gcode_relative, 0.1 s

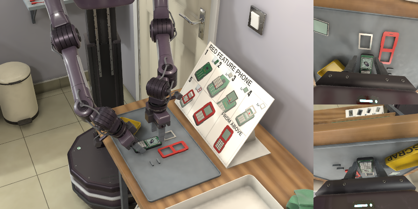R 562 12 19, -10 56 -82, -98 -18 0, 51. L 543 91 42, 0 0 -100, 98 18 0, 52. Camera 1655 -235 1083, -76 22 -61, 27 96 0

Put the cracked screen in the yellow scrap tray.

T1 G91 G1 X0.0 Y0.0 Z0.0 A0.0 B0.0 C0.0 S46.1
T2 G91 G1 X2.0 Y-5.4 Z-4.7 A0.0 B0.0 C0.0 S47.9
